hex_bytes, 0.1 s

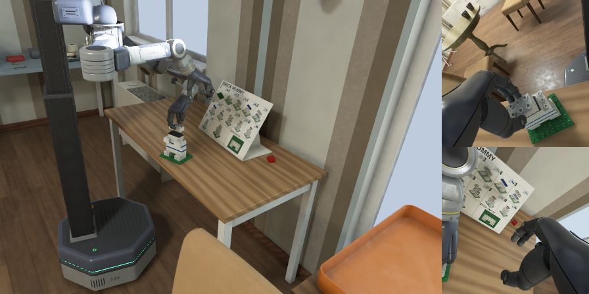R -63 441 1248, 0 100 0, 87 0 49, 53, tips 15 13 124, 24 81 125, 6 81 125, -10 40 66, -21 39 60. L -167 604 1347, -1 100 1, 55 0 83, 26, tips 15 -27 124, 23 -68 125, 7 -68 125, -10 -42 56, -22 -41 51. Base. Camera 765, 3 46 89, 100 -6 0

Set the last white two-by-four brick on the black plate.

8008008008008008007408008008008008008008008008008008008008008008007FB7FD80D80E8007FDE26800800800800800800800800800800800800800800800800800800
